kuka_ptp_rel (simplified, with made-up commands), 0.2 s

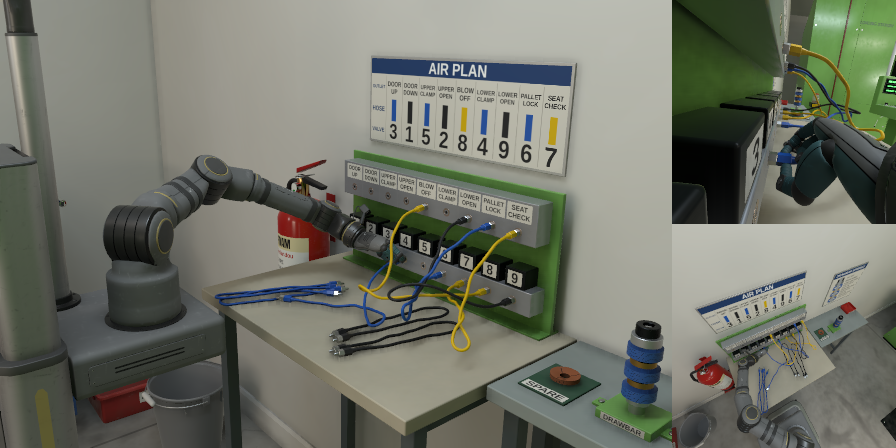R joints -41 75 -53 68 -22 51 152, 645 -74 913, 59 -41 -69, -30 -91 29, 0, tips 7 32 89, 15 48 92, 6 38 53. Torso joints 554. Base. Camera -341 -1123 1426, 58 77 -28, 80 -60 0

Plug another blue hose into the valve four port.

PTP_REL {A1 -0.66, A2 -0.51, A3 -0.28, A4 1.72, A5 -0.01, A6 -0.45, A7 0.43}
SET_thumb({thumb_x -4.1, thumb_y -19.7, thumb_z 14.5})
SET_index({index_x -4.8, index_y 21.1, index_z 17.1})
SET_middle({middle_x 0.0, middle_y -0.5, middle_z 4.9})
